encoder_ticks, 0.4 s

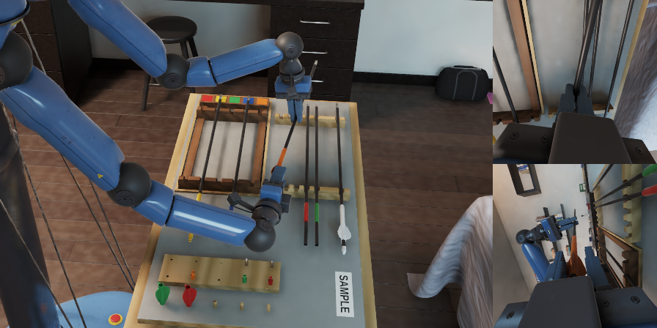R joints -4 30 40 95 -77 -21, 611 41 175, 16 99 0, 0 0 -100, 32. L joints 12 33 74 3 -99 70, 646 323 174, 15 -2 -99, 98 -16 15, 8. Torso joints 793. Base. Camera 626 -1285 1229, -6 79 -61, 100 9 1
2000,2384,2505,3125,1167,1810,32,2183,2427,2893,2081,917,2841,8,793,0,0,2048

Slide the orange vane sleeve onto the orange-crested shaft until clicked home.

2034,2370,2529,3112,1136,1822,28,2182,2427,2894,2080,916,2841,0,793,0,0,2048
